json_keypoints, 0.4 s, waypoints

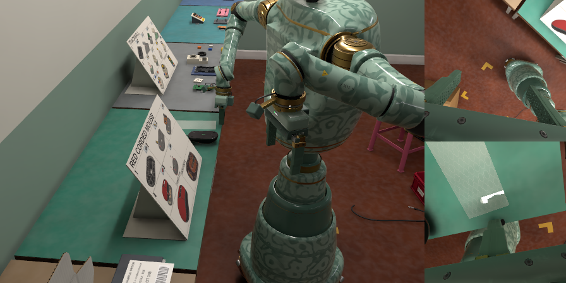R 209 -342 14, 11 16 -98, -50 -85 -20, 0. L 339 442 376, 0 0 -100, 0 -100 0, 110. Base. Camera 724 1137 903, -26 -81 -53, -95 31 -1
{"right": {"points": [196.4, -362.1, 131.3, 214.3, -333.9, 15.6, 204.4, -350.8, 11.6]}, "left": {"points": [338.8, 442.8, 496.5, 339.1, 377.5, 376.7, 338.9, 507.5, 376.3]}, "base": [0.0, 0.0, 0.000]}

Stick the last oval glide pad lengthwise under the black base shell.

{"right": {"points": [189.4, -375.0, 127.5, 204.4, -347.6, 11.2, 195.3, -365.0, 7.6]}, "left": {"points": [338.6, 441.5, 497.0, 338.9, 376.3, 377.1, 338.7, 506.3, 376.9]}}
